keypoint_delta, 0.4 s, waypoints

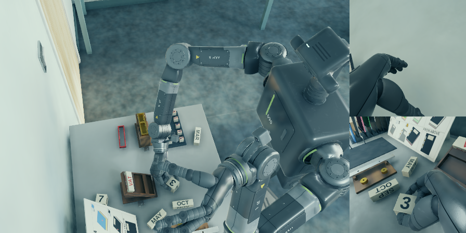R 33 1319 578, 56 71 -42, -61 1 -80, 21, tips 15 21 124, 16 70 125, 6 44 69, -10 40 61, -21 40 55. L -2 603 243, -99 -11 1, 1 8 100, 96, tips 15 12 123, 21 -106 124, 4 -106 125, -13 -107 122, -28 -104 102. Base. Camera 1354, 3 82 56, 100 -3 0

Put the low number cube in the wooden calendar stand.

R497487503492499487509499509t501517497i502483496m500500496r500500497l500500498 L501499501499501499499502499 B500500500
